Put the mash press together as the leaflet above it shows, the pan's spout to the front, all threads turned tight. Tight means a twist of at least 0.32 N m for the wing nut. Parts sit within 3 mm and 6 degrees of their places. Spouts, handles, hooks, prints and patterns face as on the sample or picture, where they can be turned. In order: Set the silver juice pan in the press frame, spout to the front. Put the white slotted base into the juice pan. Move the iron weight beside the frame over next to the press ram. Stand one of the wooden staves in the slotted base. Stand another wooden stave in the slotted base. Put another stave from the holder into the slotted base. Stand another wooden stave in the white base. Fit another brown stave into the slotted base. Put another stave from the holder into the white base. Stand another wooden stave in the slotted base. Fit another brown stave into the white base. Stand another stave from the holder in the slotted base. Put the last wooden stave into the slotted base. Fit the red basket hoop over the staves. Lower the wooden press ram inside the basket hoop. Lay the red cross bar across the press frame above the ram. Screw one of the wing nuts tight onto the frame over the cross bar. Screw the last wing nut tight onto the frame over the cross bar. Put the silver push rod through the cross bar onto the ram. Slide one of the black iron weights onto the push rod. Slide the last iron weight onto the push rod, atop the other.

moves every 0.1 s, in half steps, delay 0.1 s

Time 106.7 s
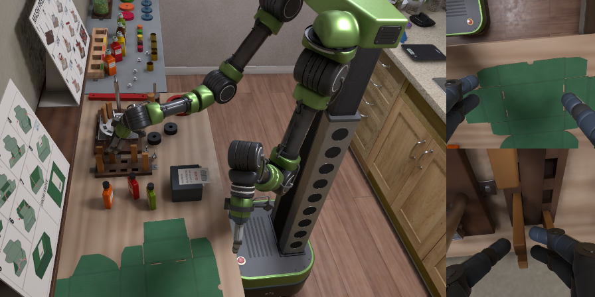C544 R417767518452587492515499401020t500481646i512518647m488518647e516717557 L528728404500600500498500400090t500554645i512447647m488447647e565736465

hold
R502498501
Rt500505500i500496500m500495500
R502500501t500506500i500495500m500494500
R502502501502500500500t500506500i500495500m500494500
Rt500506500i500495500m500494500
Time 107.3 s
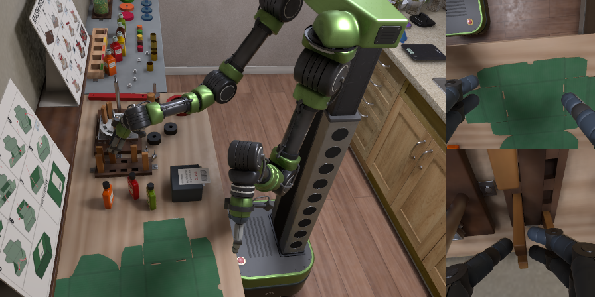C544 R417767518452587492515499401013t500484646i512515647m488515647e516717557 L528728404500600500498500400090t500554645i512447647m488447647e565736465

Rt500501500i500494500m500499500
Rt500504498i500497499m500497498
R501498504t500508496i500495497m500494497
R501488504t500513494i500493496m500491496
